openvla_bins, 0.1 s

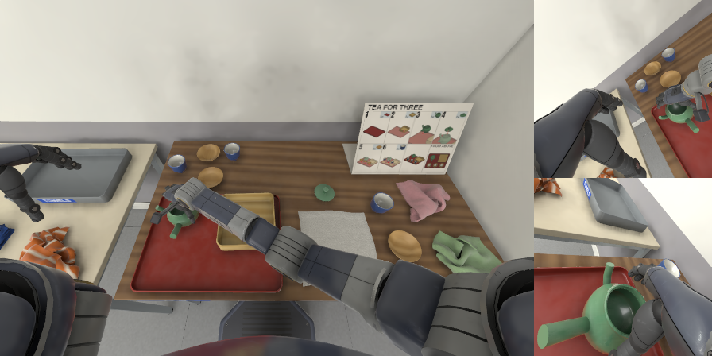R -317 114 734, -10 61 78, -75 -56 34, 96, tips 14 -28 114, 21 121 114, 4 122 115, -13 122 112, -28 117 93. L -417 20 396, 0 58 81, 0 81 -58, 96, tips 15 12 123, 21 -106 124, 4 -106 125, -13 -107 122, -28 -104 102. Base. Head 0 54. Camera 730, 0 -58 -81

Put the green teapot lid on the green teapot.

128 122 120 130 131 126 255 128 128 128 128 128 128 128 128 128 128 128 128 128 128 128 128 128 128 128 128 128 255 128 128 128 128 128 128 128 128 128 128 128 128 128 128 128 128 128 128 128 128
